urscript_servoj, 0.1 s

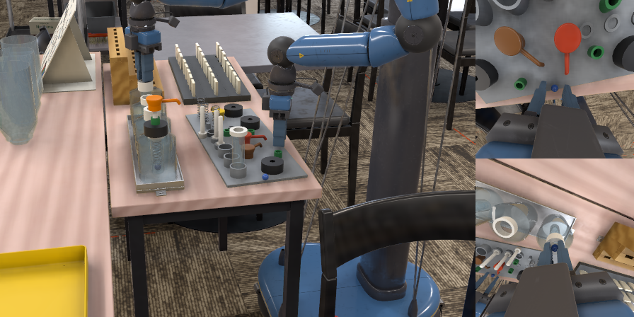R joints -13 23 74 0 -97 -17, 562 -105 151, 0 0 -100, 50 -87 0, 14. L joints -37 -22 102 0 -80 17, 247 89 29, 0 0 -100, -34 -94 0, 34. Torso joints 828. Base. Camera 664 1560 697, -19 -88 -43, -98 20 1
servoj([-0.2253, 0.3964, 1.2983, 0.0011, -1.6907, -0.2995]) # right
rq_move(217) # right
servoj([-0.6493, -0.3766, 1.7827, 0.0027, -1.4016, 0.3004]) # left
rq_move(164) # left
set_torso([0.828])
set_base([0.000, 0.000, 0.0000])

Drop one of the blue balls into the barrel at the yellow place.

rq_move(223) # right
servoj([-0.6518, -0.3739, 1.7605, 0.0027, -1.3815, 0.3027]) # left
